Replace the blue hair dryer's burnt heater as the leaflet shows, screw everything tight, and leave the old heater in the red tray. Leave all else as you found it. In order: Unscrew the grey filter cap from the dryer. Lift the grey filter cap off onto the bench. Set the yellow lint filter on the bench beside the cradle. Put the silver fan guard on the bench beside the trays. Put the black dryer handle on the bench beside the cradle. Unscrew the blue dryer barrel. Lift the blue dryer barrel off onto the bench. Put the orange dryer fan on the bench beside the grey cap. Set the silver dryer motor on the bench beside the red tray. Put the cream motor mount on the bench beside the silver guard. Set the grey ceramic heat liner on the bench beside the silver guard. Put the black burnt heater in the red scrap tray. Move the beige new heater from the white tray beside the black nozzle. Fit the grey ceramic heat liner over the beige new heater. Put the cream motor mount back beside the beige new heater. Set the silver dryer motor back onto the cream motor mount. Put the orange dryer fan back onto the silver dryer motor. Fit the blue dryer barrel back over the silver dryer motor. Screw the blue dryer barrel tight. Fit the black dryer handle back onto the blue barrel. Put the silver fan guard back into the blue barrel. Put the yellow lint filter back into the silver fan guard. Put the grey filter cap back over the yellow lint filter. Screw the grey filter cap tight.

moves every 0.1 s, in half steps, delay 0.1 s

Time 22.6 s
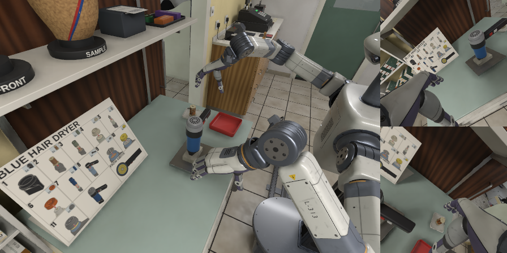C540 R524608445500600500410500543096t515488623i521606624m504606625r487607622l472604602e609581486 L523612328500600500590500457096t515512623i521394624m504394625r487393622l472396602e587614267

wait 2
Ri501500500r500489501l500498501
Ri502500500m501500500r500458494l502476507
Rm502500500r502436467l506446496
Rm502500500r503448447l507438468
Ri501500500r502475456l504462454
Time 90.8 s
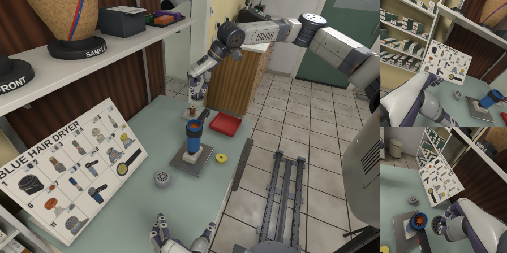C540 R510595411500600500403500476000t515537624i516558625m507545563r490542556l478541551e609547447 L501614298509550586599500490096t515512623i521394624m504394625r487393622l472396602e585636226

R515556597
R513572588
R513584577
R511592571
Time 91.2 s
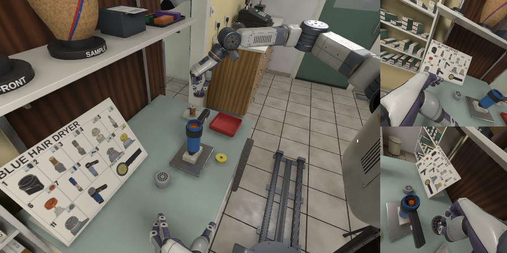C540 R513605429500600499403500476000t515537624i516558625m507545562r490543556l478542551e616553450 L501614298509550586599500490096t515512623i521394624m504394625r487393622l472396602e585636226

R511598564
R510602556e505542504
R507606549e497542500
R506606540e493542497
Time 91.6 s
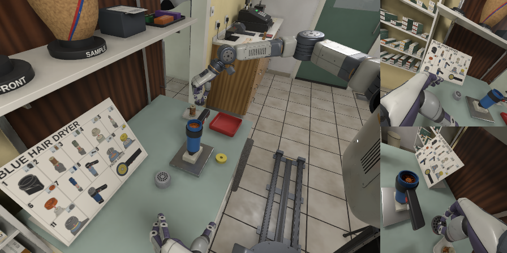C540 R515624442501600499403500476000t515537624i516558625m507545562r490543556l478542551e618562451 L501614298509550586599500490096t515512623i521394624m504394625r487393622l472396602e585636226

R506610533
R505612528
R503614522
R502612516
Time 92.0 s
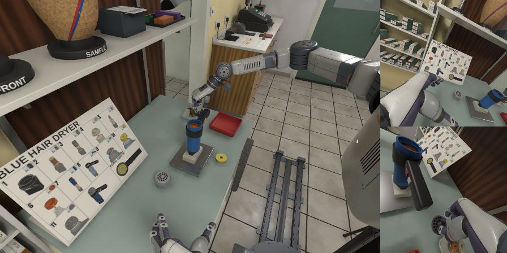C540 R516645448501600499403500476000t515537624i516558625m507545562r490543556l478542551e617571450 L501614298509550586599500490096t515512623i521394624m504394625r487393622l472396602e585637226

R503602510
R502584506e481542484
R501560502
R500540500
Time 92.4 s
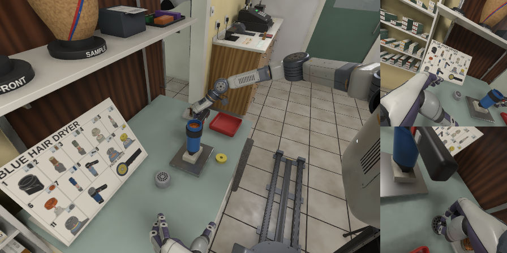C540 R516664450501600499403500476000t515537624i516558625m507545562r490543556l478542551e613582447 L501614298509550586599500490096t515512623i521394624m504394625r487393622l472396602e585636226

R500524500
R500510500
hold
hold
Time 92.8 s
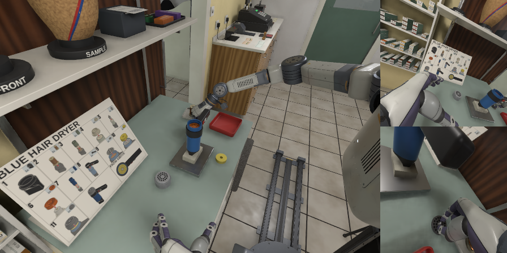C540 R516668450500600500403500476000t515537624i516558625m507545562r490543556l478542551e612585446 L501614298509550586599500490096t515512623i521394624m504394625r487393622l472396602e585636226

R500502500t503513496
Rt502510497i501491497
Rt501503499i501497499
Rt500499500i500501500
Rt500497500i500503500
Rt500496500i499504500
hold
R500500500t500497500
Rt500497500i500503500
R498498501
